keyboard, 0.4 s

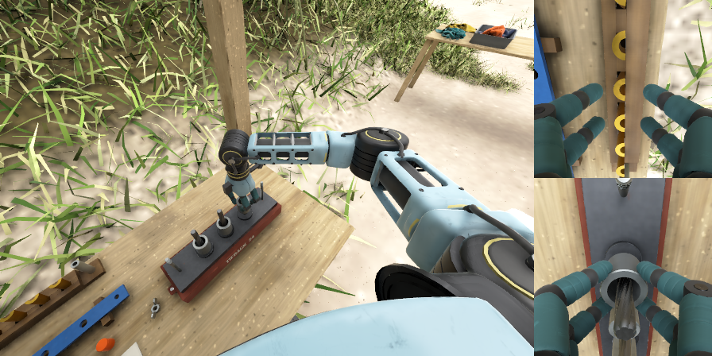R -76 524 339, -1 100 -1, 73 0 -69, 20, tips 20 -17 130, 19 20 131, -19 19 131, -19 -17 130. L -698 562 9, 0 100 0, -72 0 69, 36, tips 18 26 131, 19 -26 131, -19 -26 131, -19 26 131. Base. Camera 676, 0 77 64, 100 0 0

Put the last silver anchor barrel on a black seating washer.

R> a1 f15 x15 thumb -1 -1 1
